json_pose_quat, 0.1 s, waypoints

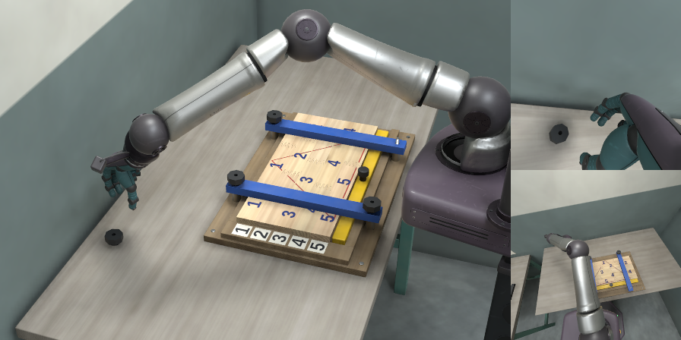R 705 290 104, -1 0 -100, 94 -35 -1, 50, tips 15 14 124, 24 79 125, 6 79 126, -10 40 66, -21 39 59. Base. Camera -222 1319 1148, 41 -70 -59, -87 -49 -2
{"arm": {"position": [0.705, 0.290, 0.104], "rotation": [0.002, -0.823, -0.568, 0.002], "gripper": 0.050, "thumb": [0.015, 0.014, 0.124], "index": [0.024, 0.079, 0.125], "middle": [0.006, 0.079, 0.126], "ring": [-0.010, 0.040, 0.066], "little": [-0.021, 0.039, 0.059]}, "base": [0.000, 0.000, 0.000]}

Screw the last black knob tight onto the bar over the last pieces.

{"arm": {"position": [0.725, 0.317, 0.057], "rotation": [0.001, -0.823, -0.567, -0.002], "gripper": 0.051, "thumb": [0.015, 0.015, 0.124], "index": [0.024, 0.080, 0.125], "little": [-0.021, 0.039, 0.060]}}
